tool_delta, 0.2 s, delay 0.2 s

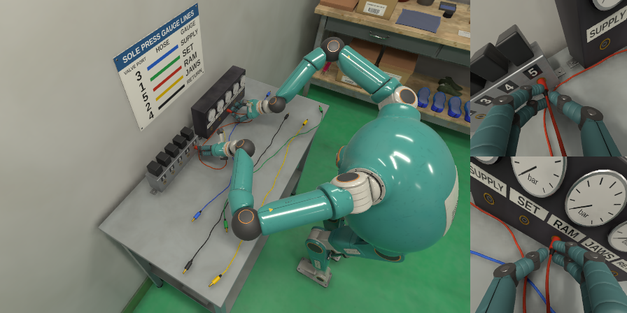R 2 898 975, -76 54 37, 11 -45 88, 6, tips 0 -9 144, 12 14 147, -12 13 147. L -125 898 749, -71 55 44, 70 45 56, 2, tips 0 9 145, 12 -14 147, -12 -5 145. Base. Camera 945, 0 78 62, 100 -1 0

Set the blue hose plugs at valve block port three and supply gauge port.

R504506476488494511521t500487501i500507500m500509499 L495481452523490480526t500513501i500493499m500483501 B500500500
